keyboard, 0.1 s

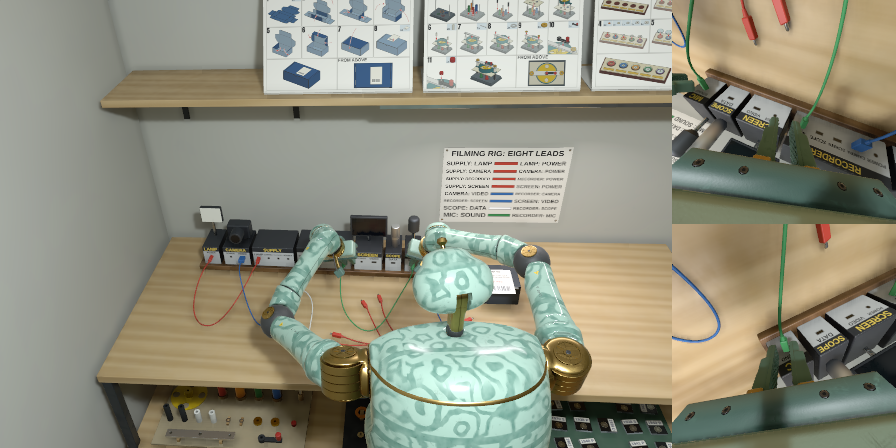R 208 1176 1467, -23 84 49, -94 -32 11, 17. L -9 1149 1460, 33 80 50, -94 25 21, 17. Base. Camera 1262, -3 57 82, 100 4 0

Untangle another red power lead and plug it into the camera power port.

R> d1 r2 s1 L> d26 f2 s16 i2 e4 j1 z13
